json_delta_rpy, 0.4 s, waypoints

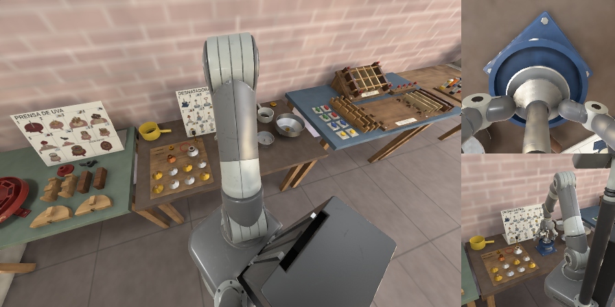R 450 -300 102, -1 -1 -100, 92 39 -1, 44, tips 0 -35 158, 30 95 176, 0 32 161, -30 95 176. Base. Camera -4 108 792, 45 -39 -80, -65 -76 0

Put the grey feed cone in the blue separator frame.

{"arm": {"position": {"x": 0.0, "y": 0.0, "z": -7.4}, "rotation": {"roll": -0.2, "pitch": -0.6, "yaw": 0.1}, "grip": 0.28, "thumb": {"thumb_x": 0.0, "thumb_y": -1.0, "thumb_z": 1.0}, "index": {"index_x": 0.0, "index_y": -0.3, "index_z": 0.1}, "middle": {"middle_x": 0.0, "middle_y": 1.0, "middle_z": -0.2}, "ring": {"ring_x": 0.0, "ring_y": -0.3, "ring_z": 0.1}}, "base": {"forward": -1.0, "left": 0.0, "turn_left": 0.0}}
